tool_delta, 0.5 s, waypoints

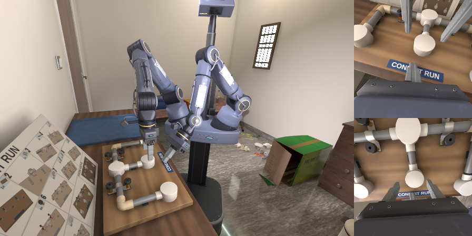R -110 388 584, 0 100 0, -40 0 92, 73. L -37 442 607, -57 72 -39, -57 -1 82, 0. Base. Camera 478, 1 36 93, 100 -4 0

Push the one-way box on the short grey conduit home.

R500500509500500500500 L480498507501493500500 B500500500
